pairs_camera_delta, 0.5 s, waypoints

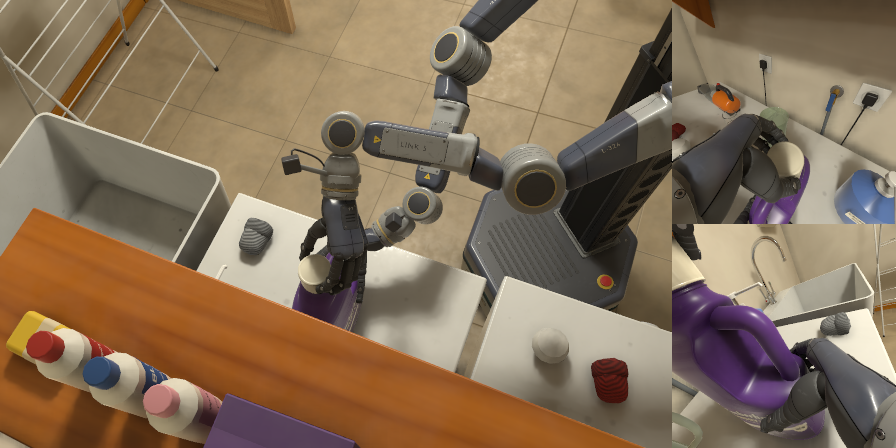R -3 126 1189, -30 95 13, -92 -32 25, 81, tips 15 -6 125, 21 90 126, 4 90 126, -12 89 122, -28 89 109. L -36 79 1001, -45 66 60, -50 -74 45, 51, tips 14 -13 124, 20 -79 125, 4 -79 125, -12 -74 121, -28 -76 109. Camera 1214, -11 -42 -90

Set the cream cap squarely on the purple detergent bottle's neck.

R: position x=-1 y=+1 z=+0 rotation rx=+0.4 ry=+0.7 rz=+0.2 grip=-15 thumb thumb_x=+1 thumb_y=+27 thumb_z=+3 index index_x=-1 index_y=-20 index_z=-1 middle middle_x=+0 middle_y=-11 middle_z=-1 ring ring_x=+0 ring_y=-6 ring_z=-1 little little_x=+0 little_y=+0 little_z=+0 | L: position x=+0 y=+0 z=+1 rotation rx=+2.6 ry=+8.9 rz=+19.3 grip=-15 thumb thumb_x=+1 thumb_y=-34 thumb_z=-8 index index_x=-1 index_y=+19 index_z=-4 middle middle_x=+0 middle_y=+11 middle_z=-2 ring ring_x=+0 ring_y=+4 ring_z=-1 little little_x=+0 little_y=+0 little_z=+0
